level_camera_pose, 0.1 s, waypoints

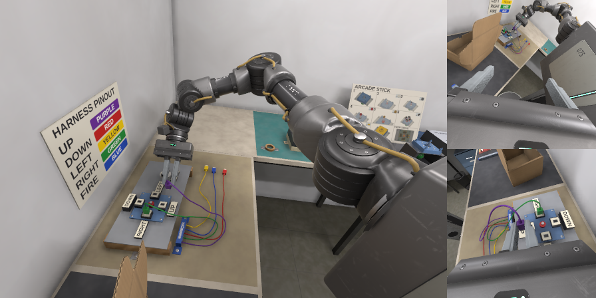R -119 462 440, -5 64 -77, -100 1 7, 15. L 138 237 -169, -19 44 88, 89 -30 34, 110. Base. Camera 1418, 6 60 80, 100 -10 0
R470615360495564423400501507015 L535559208481544588589470534110 B500500500

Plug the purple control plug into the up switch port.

R466619356494556418400501507000
